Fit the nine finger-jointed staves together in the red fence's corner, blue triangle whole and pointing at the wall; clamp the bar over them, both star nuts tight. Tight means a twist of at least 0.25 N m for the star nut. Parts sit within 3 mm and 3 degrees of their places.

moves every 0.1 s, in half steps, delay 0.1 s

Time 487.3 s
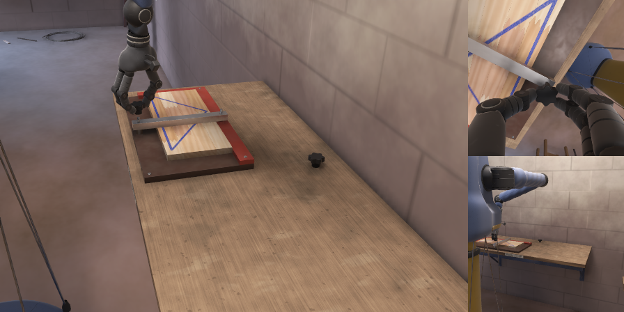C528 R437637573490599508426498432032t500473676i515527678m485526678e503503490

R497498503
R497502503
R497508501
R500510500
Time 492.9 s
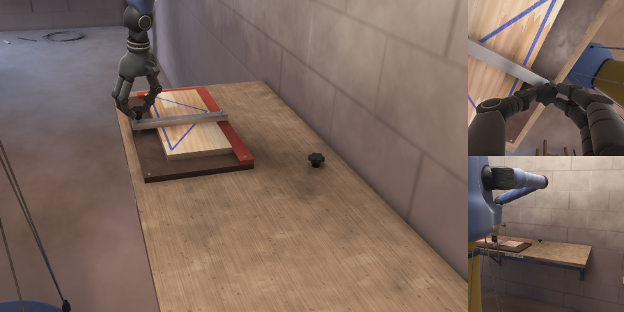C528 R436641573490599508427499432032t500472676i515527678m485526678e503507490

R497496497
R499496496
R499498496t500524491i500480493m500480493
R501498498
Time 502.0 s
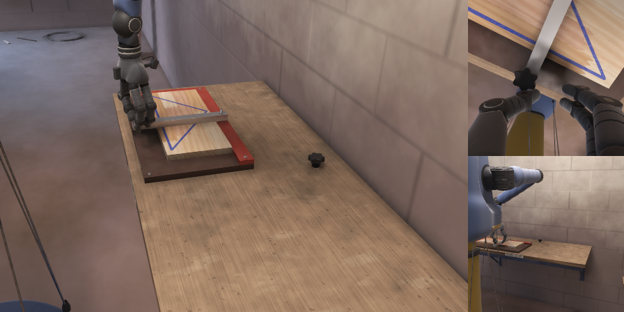C528 R436644563500600499565499424038t500478674i515539677m485538678e498494503

R521498562501482498500
R546500558501484498500
R556504534500484500500
R556502510501482498500
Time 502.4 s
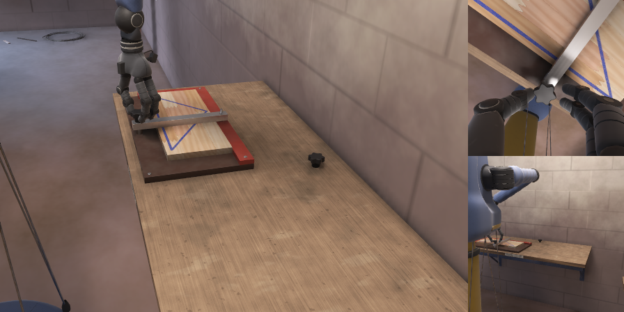C528 R438644574500600499576499435048t500468677i515539677m485538678e496494510

R550498489501482498500
R540496475501482498500
R525496464500480500500
R509498454500478500500
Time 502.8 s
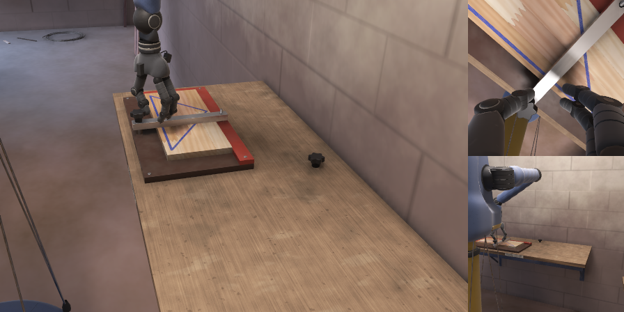C528 R449644574501600499584499445047t500468677i515539677m485538678e497492504

R488500454500478500500
R470500463500480500500e510514476
R456500479498480499500e511534487
R451502496499480497500e503532509
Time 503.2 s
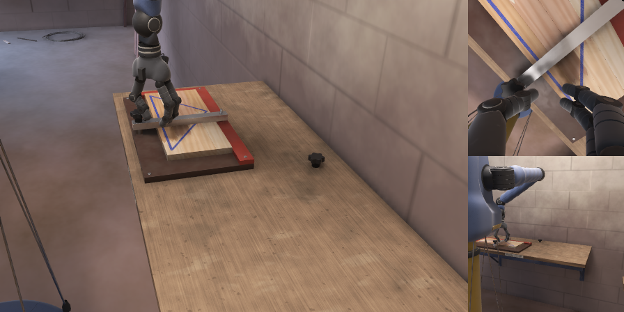C528 R448644564500600500591500458041t500475675i515539677m485538678e500491497

R451502515500480500500e491516533
R455500533500480500500e484506549
R468498551500480500500e483504551
R482496561501482498500e484504547
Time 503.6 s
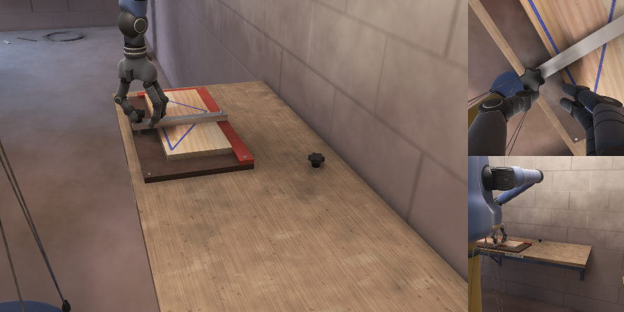C528 R439644565501600499596499472040t500476675i515539677m485538678e498495503

R499498548501490498500e491504527
Re498504506
hold
hold
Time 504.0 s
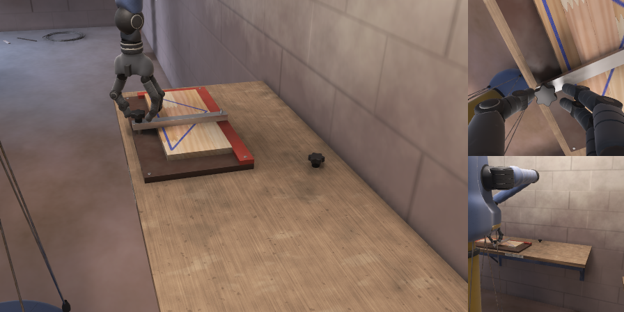C528 R436644573501600499598499482047t500468677i515539677m485538678e496495510

Rt500501500i500497501m500495500
Rt500501500i500490501m500487500
Ri500489501m500487500
Ri500488500m500493499
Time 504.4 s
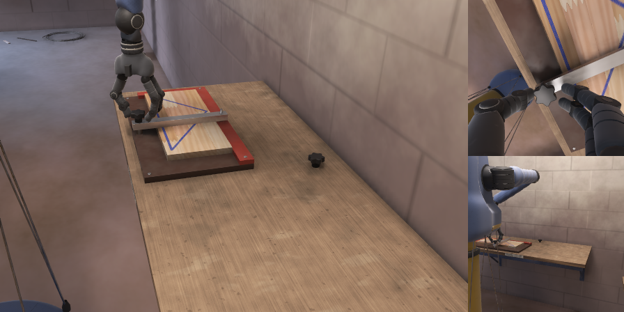C528 R437644573501600500598499481045t500467677i515536678m485533678e496495510

Ri500495500m500494500
Ri500495500
Rt500505498i500498499m500498499
Rt500516495i500491497m500491496
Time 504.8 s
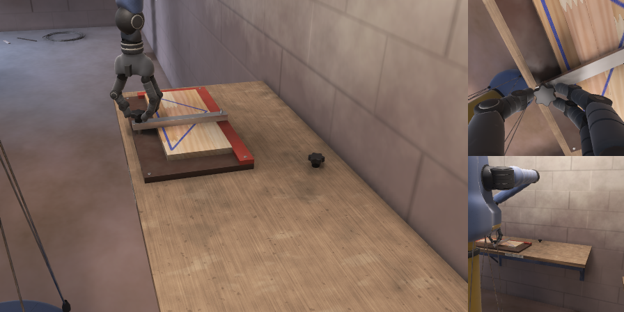C528 R437644573501600500598499481035t500467677i515526678m485524678e496495509

Rt500527490i500483494m500483493
Rt500533487i500478492m500479492
hold
Rt500532487m500479492
Rm500480492
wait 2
R499498504500514500500
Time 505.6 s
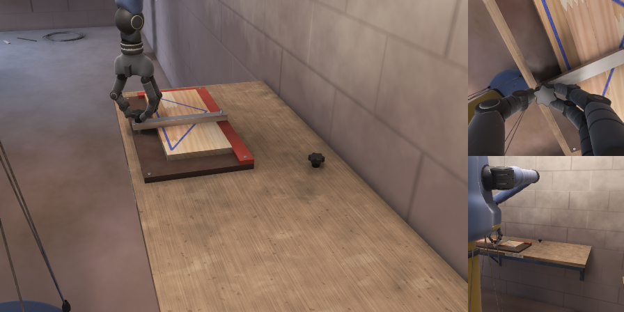C528 R437644573501600500598499481030t500470676i515523677m485521677e496495510

R497498503500532500500
R497498503501556498500
R499498504501578498500
R499498502500590500500e511526480
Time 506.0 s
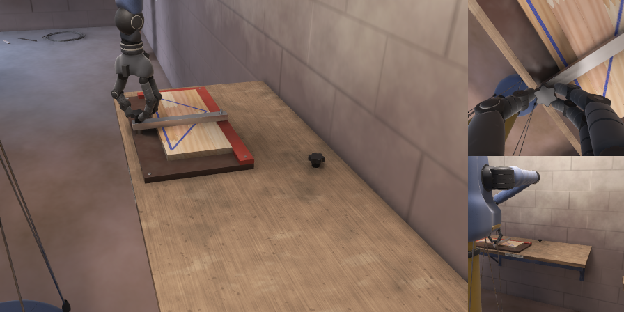C528 R436644573501600500592499460030t500470676i515524677m485521677e497497509

R501498503500594500500
R501498503500594500500
R503498503500594500500t500530488m500480493e508526482
R504498501500590500500
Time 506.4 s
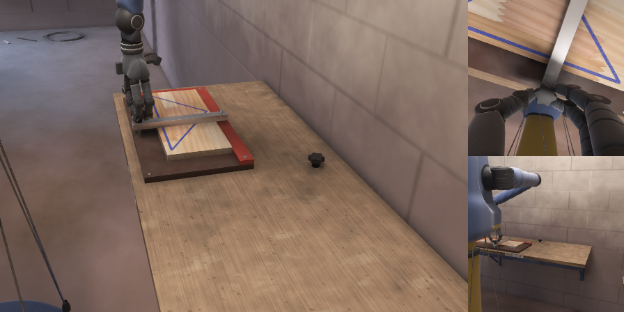C528 R436644573500600499547499412030t500470676i515524677m485521677e498503505

R497498501500488500500
hold
hold
Ri500476491m500482493
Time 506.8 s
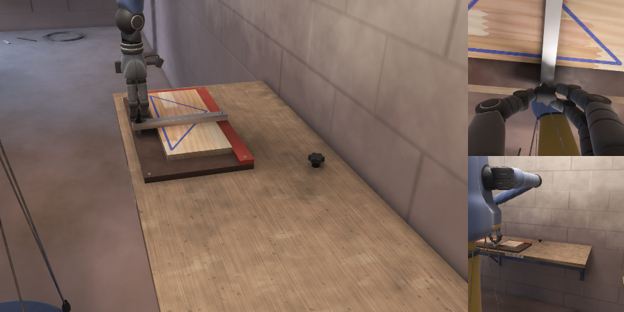C528 R436644573499600499535499406029t500471676i515525677m485520677e499505505

hold
R500498500500500500500
R500498500500508500500t500527489i500478492m500484494
R499498502500520500500
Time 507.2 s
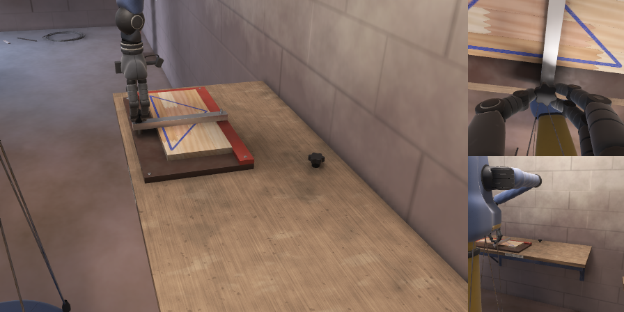C528 R436644573499600499535499406029t500471676i515525677m485520677e499505505

R499498502500528500500
R500498500500530500500i500479492
R500498500501530498500t500526490
R502498501501532498500
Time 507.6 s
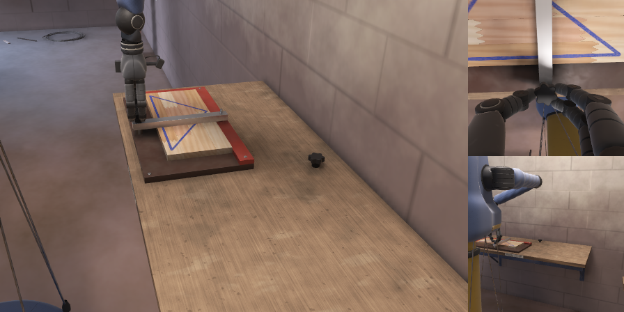C528 R436644573499600499518499402029t500471676i515524677m485520677e499506504

R502498501500534500500
R502498501500534500500e503508491
R503498499500524500500
hold
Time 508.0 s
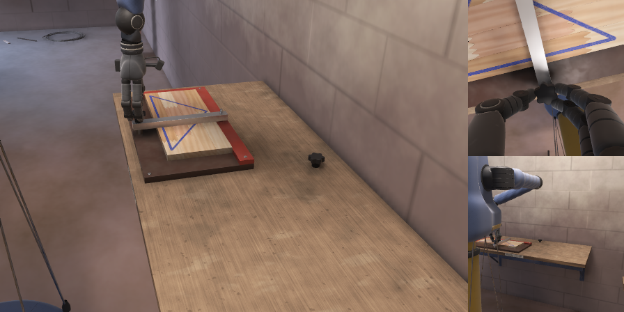C528 R435644573499600499498499400029t500471676i515524677m485520677e500508503

Rm500486495
hold
R497498501500500500500
hold
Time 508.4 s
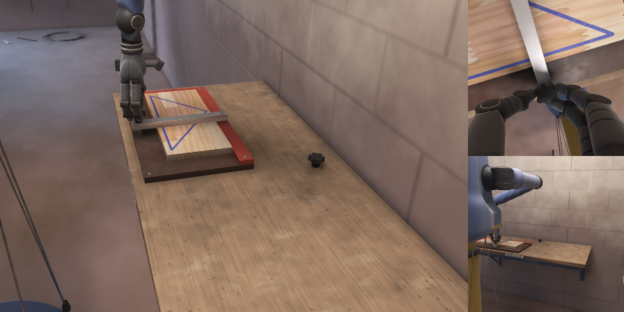C528 R435644573499600499497499400029t500471676i515524677m485520677e500508503

hold
hold
R497498501500500500500
hold
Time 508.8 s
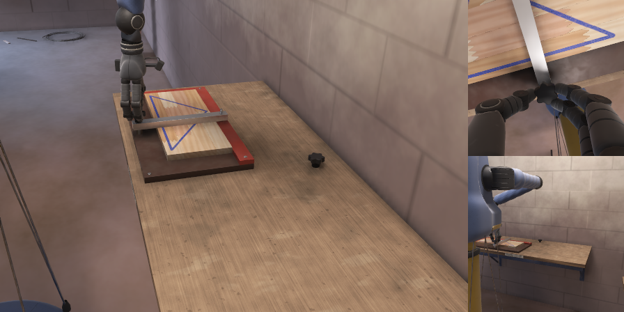C528 R435644573499600499497499400029t500471676i515524677m485520677e500508503

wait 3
Rt500513496i500489497m500493498
Rt500499500i500499500m500499500
Rt500498500i500501500m500501500
Rt500497500i500502500m500503500
Rt500497500i500503500m500504500
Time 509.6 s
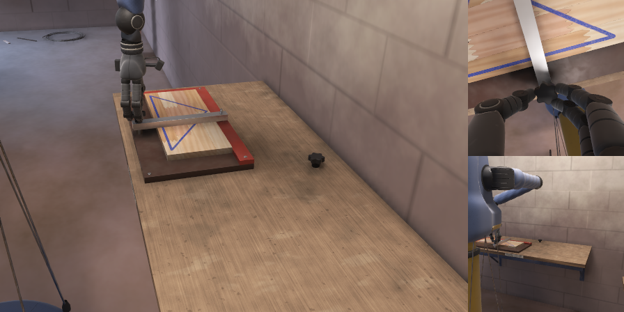C528 R435644573498600499498499400032t500469676i515526678m485521677e500508503

Rt500493500i500508500m500513500
Rt500490500i500513500m500517500
Rt500494500i500510500m500513500
Ri500505500
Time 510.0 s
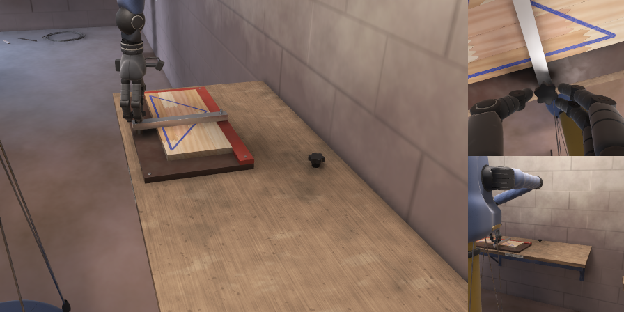C528 R435644573498600499497499400048t500462676i515534678m485532677e500508503

hold
R500490500501506498500
R505474497501512498500
R521460494499512497500
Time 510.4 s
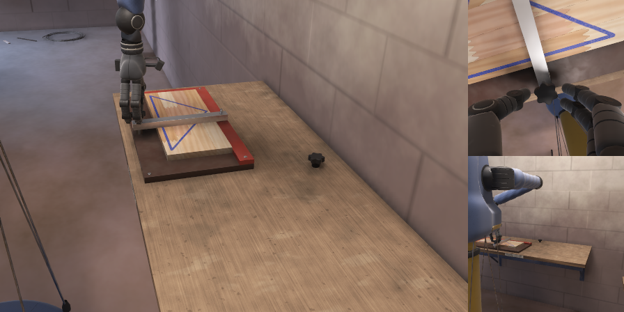C528 R435644573499600500495500400056t500460676i515539678m485538677e500508503

R546452488498514499500
R577460479500520500500
R605478470500528500500
R619494466500532500500e520492401
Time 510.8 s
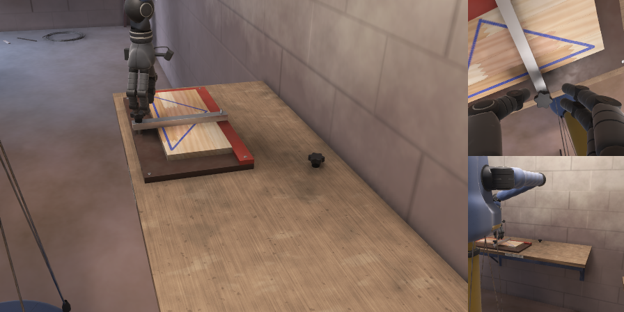C528 R446635571500600500484500401056t500460676i515539678m485538677e502501492

R627498467500534500500e513494410
R625498466500534500500e510498415
R625498466500536500500e508504418
R625496466501534498500e506506432
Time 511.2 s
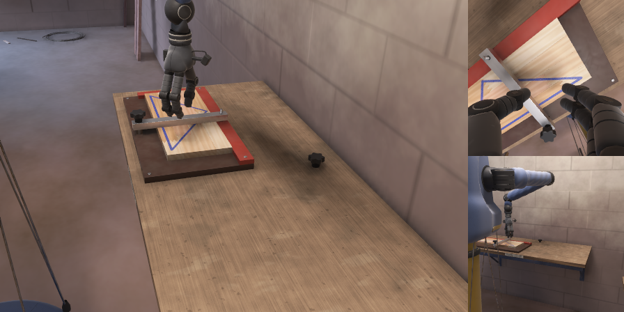C528 R473635563498600500460499408056t500460676i515539678m485538677e505500473

R623498465499534497500e504508444
R626500464499534497500e502506450
R625498466501534498500
R627496467501534498500
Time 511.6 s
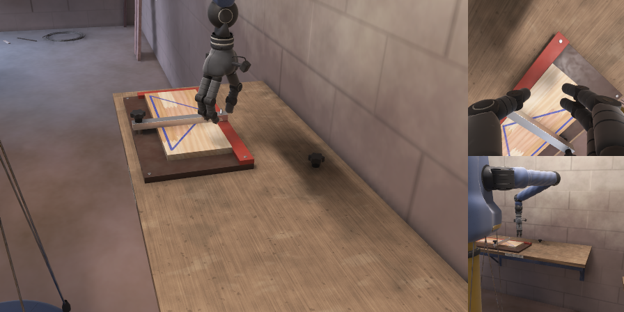C528 R500635556498600500438498422056t500460676i515539678m485538677e506500459

R625496466499534497500
R625496466499534497500
R625496466499534497500e501510492
R625498466501534496500e501514503
